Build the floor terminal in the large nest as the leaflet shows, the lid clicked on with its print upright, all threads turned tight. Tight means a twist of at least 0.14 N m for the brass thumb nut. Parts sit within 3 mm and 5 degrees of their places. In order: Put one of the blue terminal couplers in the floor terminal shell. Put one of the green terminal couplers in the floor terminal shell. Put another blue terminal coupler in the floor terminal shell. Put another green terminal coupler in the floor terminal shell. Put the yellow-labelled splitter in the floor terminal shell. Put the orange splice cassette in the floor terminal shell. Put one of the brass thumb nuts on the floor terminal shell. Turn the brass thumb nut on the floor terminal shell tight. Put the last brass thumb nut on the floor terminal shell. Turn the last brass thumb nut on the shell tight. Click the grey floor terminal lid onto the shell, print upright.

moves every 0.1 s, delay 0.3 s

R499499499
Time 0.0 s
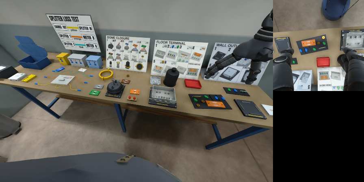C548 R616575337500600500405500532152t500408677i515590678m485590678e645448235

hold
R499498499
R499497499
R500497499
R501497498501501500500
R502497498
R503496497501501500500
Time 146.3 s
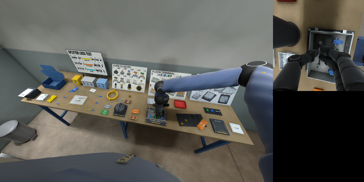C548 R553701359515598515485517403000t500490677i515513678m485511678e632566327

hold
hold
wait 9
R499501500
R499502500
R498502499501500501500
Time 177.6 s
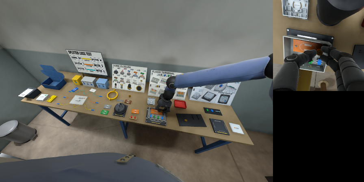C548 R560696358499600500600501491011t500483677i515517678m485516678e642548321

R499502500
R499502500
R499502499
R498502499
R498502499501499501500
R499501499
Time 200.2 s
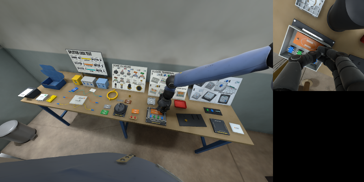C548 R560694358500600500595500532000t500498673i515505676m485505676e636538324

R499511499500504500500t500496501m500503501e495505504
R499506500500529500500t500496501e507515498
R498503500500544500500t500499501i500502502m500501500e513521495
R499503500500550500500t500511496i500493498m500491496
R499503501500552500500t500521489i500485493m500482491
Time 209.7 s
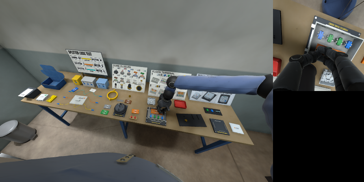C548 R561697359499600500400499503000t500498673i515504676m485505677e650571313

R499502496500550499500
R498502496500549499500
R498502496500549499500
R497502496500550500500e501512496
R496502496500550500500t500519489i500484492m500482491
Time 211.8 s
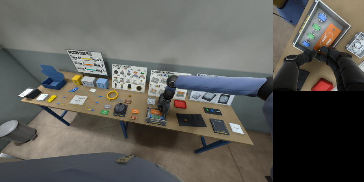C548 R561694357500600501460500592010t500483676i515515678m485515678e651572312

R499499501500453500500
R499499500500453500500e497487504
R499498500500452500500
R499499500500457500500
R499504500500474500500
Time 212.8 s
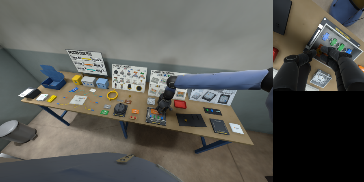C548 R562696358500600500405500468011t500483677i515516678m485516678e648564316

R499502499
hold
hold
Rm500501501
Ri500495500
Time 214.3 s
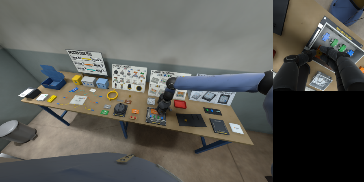C548 R562699358500600500405500468009t500483677i515512679m485516678e648567315

R499500499500526500500t500522489
R499500499500537500500
R498500499500540499500e503512496
R498501499500541499500t500517492i500489495m500484493
R498502499500540500500e503513495
R498503498500540500500m500486494
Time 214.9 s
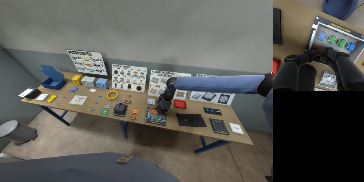C548 R562699358500600500400500499000t500487674i515505675m485515677e649570314

R498503498500540500500t500512495m500485494e502507497
R498503498500531500500t500512494i500492496e500500500
R498503499500515500500
hold
R499503499
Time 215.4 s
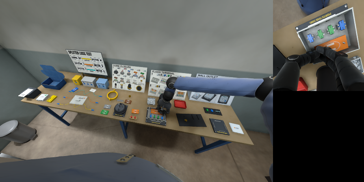C548 R562698358500600500425500566000t500493672i515501674m485513677e650574313

hold
R499501499t500509496i500495497m500487495
R499497499t500499501i500505501m500496498
R499494499t500488504i500516503m500505501
R499491499t500485505i500518504m500508502
R499490499i500516504m500509502e500491501
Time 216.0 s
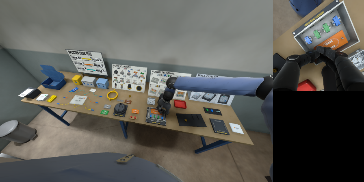C548 R562698358500600500434500575000t500493672i515502674m485513677e650573313

R498490499m500505501e500487502
R498490500t500498500i500503500e499485503
R499492500e499484503
R499493500i500499500e499489502
R498493500e501493500
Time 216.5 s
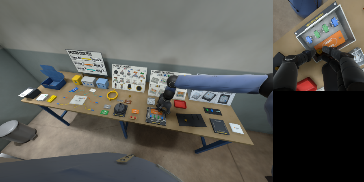C548 R561694357500600500434500575020t500479677i515521679m485521678e650569313

R499495499m500499500
hold
hold
R500498499m500500499
R504492498500495500500t500498500i500502500m500502500
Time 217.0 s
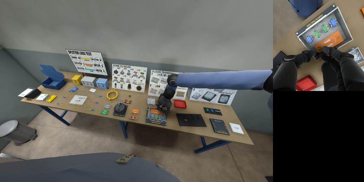C548 R561691357500600500434500575020t500478677i515521678m485521678e649563314

R510486496500490500500
R518488493500486500500m500502500
R524494491500484499500
R526497491500483499500
R527498492500482500500e519492480
R526500492499482500500
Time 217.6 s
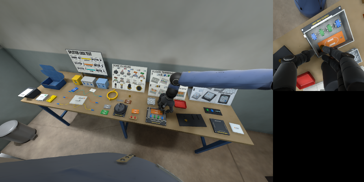C548 R566688356500600500425500566023t500476677i515522679m485522678e654559311

R526501491499483500500
R526501491500483500500
R526500491500482499500
R527501491500482499500e515494481
R526502492500483500500e515495480
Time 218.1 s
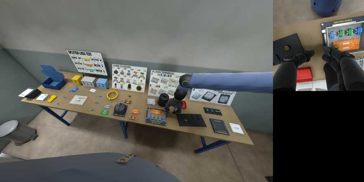C548 R581688352500600500408500539024t500476677i515522679m485522678e663556301

R526503492500483500500e515497480
R527503491500483499500
R526503492500483499500
R525505491500482500500
R525506492500482500500
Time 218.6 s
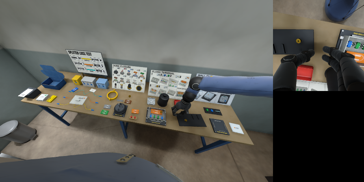C548 R596690347500600500400500506024t500476677i515522679m485522678e671553290

R525507492500483499500
R524510492500483499500e509500484
R521513492500483500500e508502486
R515515494500487500500e506506491
R509515497500492500500
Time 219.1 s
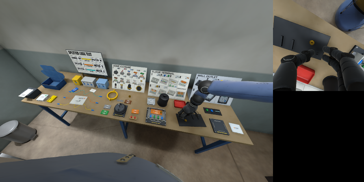C548 R610694343501600500404501474024t500476677i515522679m485522678e677554280

R503510498500496499500
hold
R498498499501500500500
hold
R499499499
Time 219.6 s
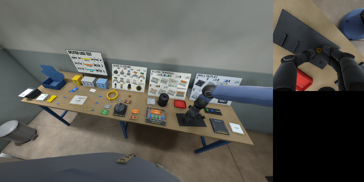C548 R618701341501600500411501454024t500476677i515522679m485522678e679555277

hold
hold
hold
hold
R499506500
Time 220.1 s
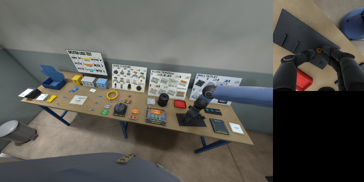C548 R618701341501600501411501454024t500476677i515522679m485522678e679555276

R499514500
R499515499
R499511499
R499505500
hold
hold
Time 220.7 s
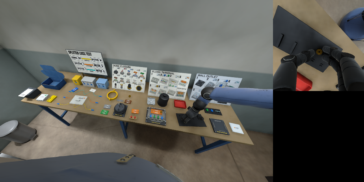C548 R618706341501600501411501454024t500476677i515522679m485522678e679558277

Rt500504500i500496500m500496500
Rt500505500i500495500
R499500499500500499500t500505500m500496500
Rt500505500i500494500m500495500
Rm500495500
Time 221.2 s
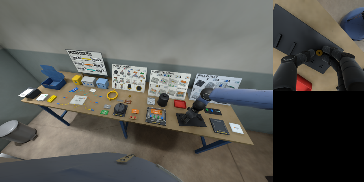C548 R618707341501600501411501454022t500477677i515522678m485522678e679559277

Rt500501500i500494500
R500501500t500503499i500497499m500499499
Rt500503498i500496498
Rt500505498i500495498m500498499
Rt500504499
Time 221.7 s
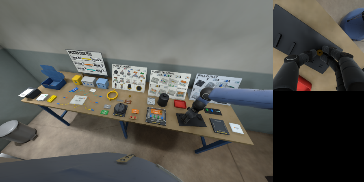C548 R618707341501600500411501454013t500483677i515520679m485516678e678559278

hold
Rm500497499
Rt500502499
hold
R500498499
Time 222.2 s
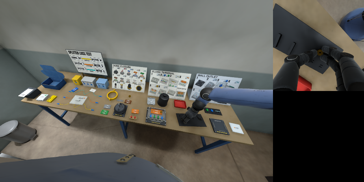C548 R618707341501600500411501454011t500485676i515520678m485517678e678559278

R500496499
R499493499
R499489499500499500500
R498484500500495500500
R497481500500490500500e503496494
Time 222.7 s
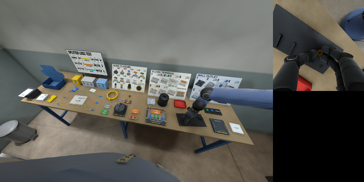C548 R618707341501600500411501454011t500484676i515518678m485516678e678559277

R494479501500485500500
R491479501500483500500e502496497
R488480502500482500500e500495501
R486482503500481500500
R483483505500481500500
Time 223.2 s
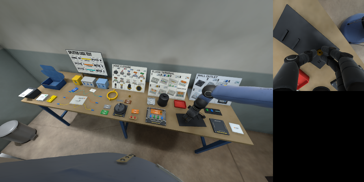C548 R617699341501600501418501442011t500484676i515518678m485516678e679556275

R480487504499481499500
R479490505499481499500
R479491505500482500500
R478493505500482501500
R478494504500481500500e489494517
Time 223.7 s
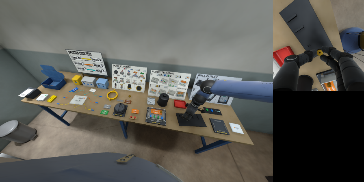C548 R609690343501600501443502418011t500484676i515518678m485516678e677551280

R478495504500481500500
R477495505500482500500
R477497505500482500500
R477498506500481500500
R477498505500481500500
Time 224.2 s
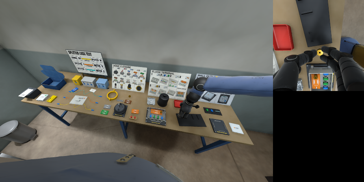C548 R599688346501600502475502403011t500484676i515518678m485516678e672548288

R478498505500482500500e486497517
R478498505500482501500
R477498505500481501500
R478498505500481500500
R477499505500481500500
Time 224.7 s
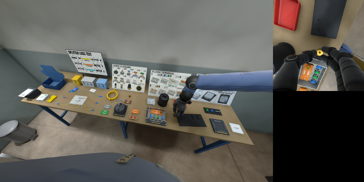C548 R587687349500600502509502400011t500484676i515518678m485516678e664546298

R477499506500482500500
R478499505500482500500e486497515
R478498505500481500500e484495516
R477498505501481500500
R477499505500482500500
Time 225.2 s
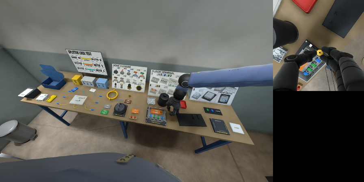C548 R575686353499600501543501410011t500484676i515518678m485516678e657545307

R478499505500482500500
R478499505500481500500
R478500505500481500500
R477500505500482500500
R477500505500482500500
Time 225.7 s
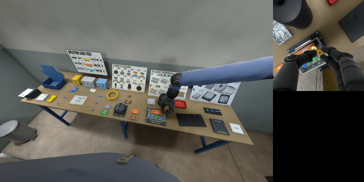C548 R564687356499600501572502430011t500484676i515518678m485516678e647544316

R477501505500481501500e482498513
R478501505500481501500
R478502505501482500500
R478504505501482500500
R478506504500481500500
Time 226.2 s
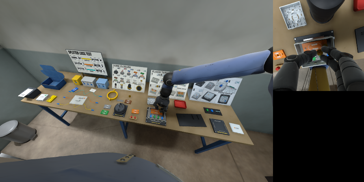C548 R552688359499600501591502459011t500484676i515518678m485516678e637543324

R480508504500482500500
R484511504500487500500
R489512502500492500500
R494508501
hold
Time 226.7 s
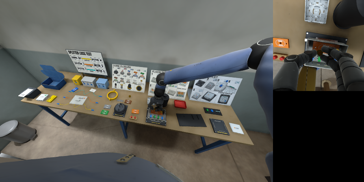C548 R542691362498600500600502493011t500484676i515518678m485516678e626544331

R499499499
hold
hold
hold
hold
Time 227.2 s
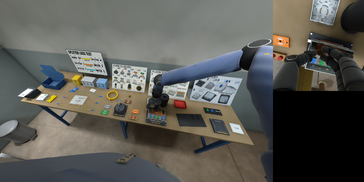C548 R539695362498600500600502500011t500484676i515518678m485516678e623546333

hold
hold
hold
hold
R498501499500499500500
R497504498
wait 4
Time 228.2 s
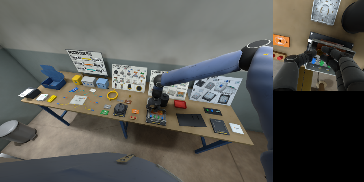C548 R539696362498600500600502501011t500484676i515518678m485516678e623547333

R498500500
R498502500
R499503500
R499502500
R499502500499501499500
R498502499
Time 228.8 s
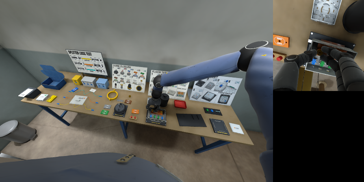C548 R538697362498600500600502501011t500484676i515518678m485516678e623548334

R498501499500500500500
hold
hold
R499499500500521499500
R499499501500542499500
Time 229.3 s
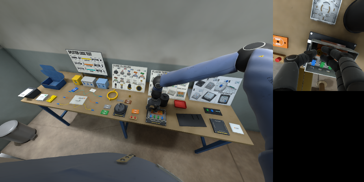C548 R538699362498600499600502500010t500484676i515518678m485516678e622549334

R500499501500550500500t500504499i500498500e510517495
R500499501500550500500
R499499501500550499500
R500499500499551499500
R500499500499550499500e507518495
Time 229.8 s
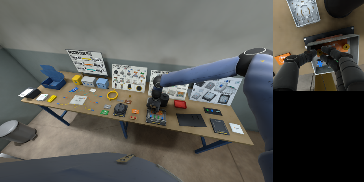C548 R539698363498600500584501445010t500484676i515517678m485516678e625554332

R500499500500550499500
R500499499500550499500
R501500498500551500500e508518493
R501501498499551500500
R500501498499551499500
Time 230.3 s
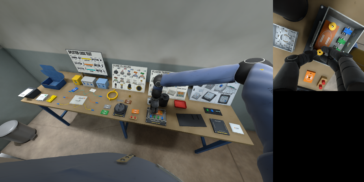C548 R539698363499600500505500400009t500485676i515518679m485515677e629563329

R500501497499550499500
R499501497499549499500e504516495
R499500497499548500500
R499500497500548500500
R499500497500548499500e503515495
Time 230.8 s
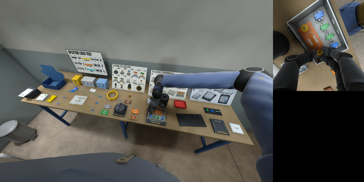C548 R540698363499600500422499437009t500485676i515518679m485514677e633573326

R498501497499548499500
R497500497499548500500
R497500497500548500500e502513495
R496500497500548500500
R496500497499548500500
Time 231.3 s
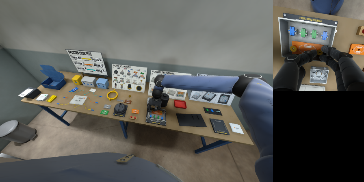C548 R540698362499600500402499521009t500485676i515518678m485514677e635580323

R496500498499548500500
R496501499499548499500e500512497
R496501499500548499500e499510498
R496501499500542500500
R496500499500525500500
